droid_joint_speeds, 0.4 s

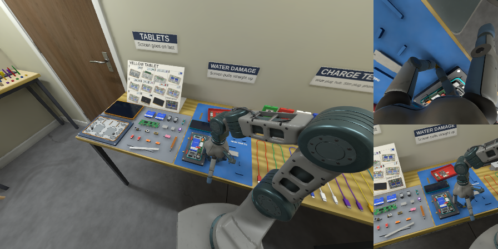R joints 54 -90 -4 134 0 51 -36, 368 20 19, 0 0 -100, 31 95 0, 8, tips 0 -14 157, 116 0 145, 0 13 157, -115 0 146. Torso joints 461. Base. Camera 21 161 632, 70 -2 -72, -3 -100 0

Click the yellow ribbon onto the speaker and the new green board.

[0.00, 0.00, -0.06, -0.04, 0.00, 0.09, 0.00, 1.00, 0.000, 0.000, 0.000, -0.020, 0.000, 0.015, 0.000, 0.000, 0.000, 0.020, 0.000, 0.012, 0.000, 0.000, 0.000, 0.000]
